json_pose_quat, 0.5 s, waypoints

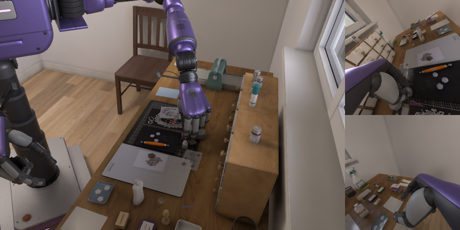R 619 75 921, 36 64 -68, 85 -52 -4, 37, tips 27 38 218, 26 126 219, 11 76 130, -17 70 116, -37 68 104. L 539 712 802, 0 1 -100, -98 21 0, 13, tips 27 -63 218, 42 -102 219, 11 -102 220, -17 -70 115, -37 -68 104. Camera 1391 147 1684, -69 39 -61, 47 88 4
{"right": {"position": [0.619, 0.075, 0.921], "rotation": [0.210, -0.802, -0.444, -0.340], "gripper": 0.037, "thumb": [0.027, 0.038, 0.218], "index": [0.026, 0.126, 0.219], "middle": [0.011, 0.076, 0.130], "ring": [-0.017, 0.070, 0.116], "little": [-0.037, 0.068, 0.104]}, "left": {"position": [0.539, 0.712, 0.802], "rotation": [0.003, -0.630, 0.776, 0.003], "gripper": 0.013, "thumb": [0.027, -0.063, 0.218], "index": [0.042, -0.102, 0.219], "middle": [0.011, -0.102, 0.220], "ring": [-0.017, -0.070, 0.115], "little": [-0.037, -0.068, 0.104]}}

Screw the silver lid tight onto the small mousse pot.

{"right": {"position": [0.619, 0.076, 0.920], "rotation": [0.209, -0.802, -0.444, -0.339]}, "left": {"position": [0.535, 0.714, 0.788], "rotation": [0.001, -0.514, 0.858, 0.002], "gripper": 0.016, "thumb": [0.026, -0.059, 0.219], "index": [0.042, -0.101, 0.219], "middle": [0.011, -0.101, 0.220], "ring": [-0.017, -0.071, 0.115], "little": [-0.036, -0.068, 0.104]}}
